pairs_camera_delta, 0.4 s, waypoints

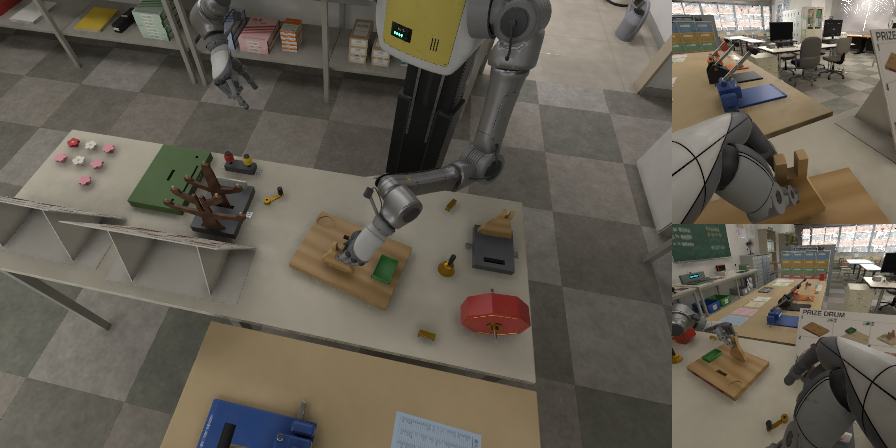R -256 -384 1095, 56 54 63, -20 82 -53, 51, tips 11 5 134, 16 97 135, 7 47 80, -11 43 71. L 12 84 1045, -51 28 81, 41 -75 52, 1, tips 17 -38 134, 17 -61 136, 7 -49 68, -12 -47 60. Camera 1039, 0 -54 -84

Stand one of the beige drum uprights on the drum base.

R: position x=+0 y=+0 z=+0 grip=-1 thumb thumb_x=+0 thumb_y=+0 thumb_z=+0 index index_x=+0 index_y=+0 index_z=+0 middle middle_x=+0 middle_y=+0 middle_z=-1 ring ring_x=+0 ring_y=+0 ring_z=+0 | L: position x=+0 y=+5 z=+8 grip=-1 thumb thumb_x=+4 thumb_y=-33 thumb_z=-15 index index_x=+7 index_y=+33 index_z=-17 middle middle_x=+0 middle_y=+0 middle_z=+1 ring ring_x=+0 ring_y=+0 ring_z=+0
